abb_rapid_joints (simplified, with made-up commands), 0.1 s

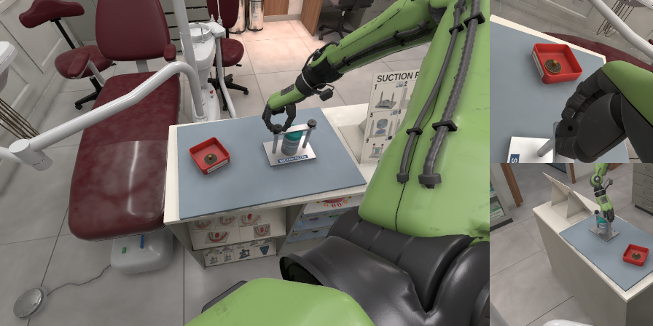R joints -46 125 90 36 90, 476 -379 153, -10 4 -99, 66 75 -4, 22, tips 16 28 125, 23 64 125, 7 65 125, -10 43 56. Torso joints 688. Base. Camera 112 -38 633, 50 -30 -81, -52 -86 0
MoveAbsJ [-46.3,124.6,89.7,36.3,89.5], v10, fine, tool0;
g_MoveTo 22.3;
Set_thumb [15.9,27.6,124.5];
Set_index [23.1,64.5,124.9];
Set_middle [6.9,65.3,125.5];
Set_ring [-10.0,42.9,55.5];
Set_torso [687.6];
Set_base [0.0,0.0,0.0];

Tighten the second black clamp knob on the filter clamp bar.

MoveAbsJ [-48.0,127.6,88.2,40.9,75.0], v200, fine, tool0;
g_MoveTo 28.0;
Set_thumb [15.8,24.2,124.5];
Set_index [23.2,68.2,124.9];
Set_middle [6.9,69.0,125.5];
Set_ring [-10.0,42.2,56.0];
Set_torso [690.6];
Set_base [0.0,0.1,0.0];
